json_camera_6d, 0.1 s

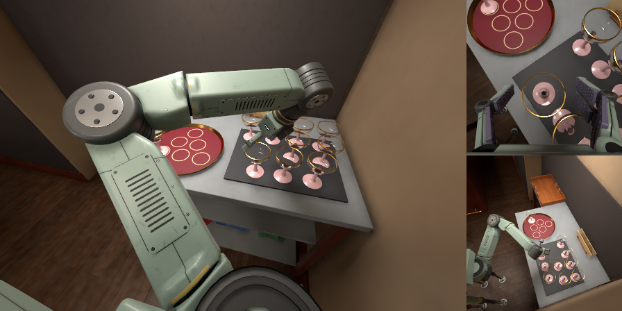R 81 -46 560, -31 38 87, 76 -45 47, 102. Camera 508, 0 -72 -69
{"arm": {"position": [0.081, -0.046, 0.560], "rotation": [-0.565, -0.812, 0.148, 0.763, -0.446, 0.467], "gripper": 0.102}}

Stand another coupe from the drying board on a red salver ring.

{"arm": {"position": [0.081, -0.042, 0.564], "rotation": [-0.559, -0.815, 0.152, 0.769, -0.441, 0.462], "gripper": 0.102}}
